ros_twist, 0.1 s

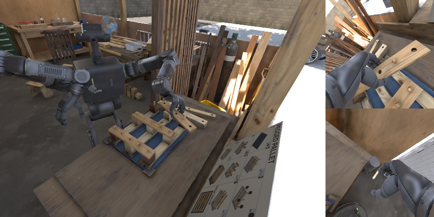R 346 -225 210, 0 0 -100, 37 -93 0, 62, tips 15 8 125, 21 85 126, 4 85 126, -12 85 122, -27 88 109. L 532 275 189, 0 0 -100, -2 -100 0, 45, tips 15 -18 124, 21 -77 126, 4 -77 125, -12 -78 122, -28 -74 109. Base. Camera 1073 -199 726, -67 47 -58, 54 84 5

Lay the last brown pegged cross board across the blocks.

right_twist: {linear: {x: 0.000, y: 0.006, z: 0.001}, angular: {x: 0.00, y: 0.00, z: 0.00}}
right_gripper: {position: 0.062}
right_thumb: {thumb_x: 0.000, thumb_y: 0.000, thumb_z: 0.000}
right_index: {index_x: 0.000, index_y: 0.000, index_z: 0.000}
right_middle: {middle_x: 0.000, middle_y: 0.000, middle_z: 0.000}
right_ring: {ring_x: 0.000, ring_y: 0.000, ring_z: 0.000}
right_little: {little_x: 0.000, little_y: 0.000, little_z: 0.000}
left_twist: {linear: {x: 0.000, y: 0.005, z: -0.001}, angular: {x: -0.02, y: 0.00, z: 0.00}}
left_gripper: {position: 0.030}
left_thumb: {thumb_x: 0.000, thumb_y: 0.000, thumb_z: 0.000}
left_index: {index_x: 0.000, index_y: 0.000, index_z: 0.000}
left_middle: {middle_x: 0.000, middle_y: 0.000, middle_z: 0.000}
left_ring: {ring_x: 0.000, ring_y: 0.000, ring_z: 0.000}
left_little: {little_x: 0.000, little_y: 0.000, little_z: 0.000}
cmd_vel: {linear: {x: -0.012, y: -0.093}, angular: {z: 0.29}}
